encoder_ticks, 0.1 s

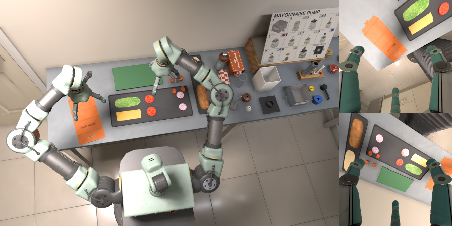R joints 125 15 -97 69 -107 130 98, 516 -79 297, 0 0 -100, 0 100 0, 142, tips 0 -82 147, 71 41 147, -71 41 147. L joints 130 47 -100 97 -110 135 -88, 437 274 277, 0 0 -100, 0 -100 0, 142, tips 0 82 147, 71 -41 147, -71 -41 147. Torso joints 247. Base. Camera -53 59 1374, 34 -13 -93, -14 -99 9
3468,2221,940,2833,836,3533,3163,142,0,-82,147,71,41,147,-71,41,147,3531,2586,914,3154,791,3583,1043,142,0,82,147,71,-41,147,-71,-41,147,247,0,0,2048

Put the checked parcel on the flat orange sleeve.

3469,2221,941,2835,836,3533,3165,142,0,-82,147,71,41,147,-71,41,147,3531,2587,914,3155,791,3584,1043,142,0,82,147,71,-41,147,-71,-41,147,247,21,-31,2077
